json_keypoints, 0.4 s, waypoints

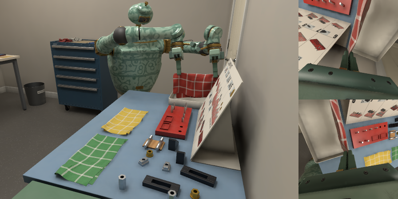R 602 63 181, 35 -5 -94, 75 -59 31, 2. L 714 209 182, 35 -6 -93, -74 59 -32, 3. Base. Camera 1523 -485 430, -86 36 -36, 38 93 2
{"right": {"points": [560.2, 69.5, 293.1, 593.8, 70.0, 177.4, 610.6, 56.7, 184.4]}, "left": {"points": [671.3, 216.0, 293.7, 705.4, 215.4, 178.1, 722.1, 202.0, 185.3]}, "base": [0.0, 0.0, 0.000]}

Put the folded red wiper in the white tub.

{"right": {"points": [552.6, 83.5, 234.9, 584.3, 84.6, 118.5, 603.1, 69.8, 126.2]}, "left": {"points": [664.0, 229.1, 235.8, 697.0, 229.3, 119.8, 715.8, 214.2, 127.9]}}
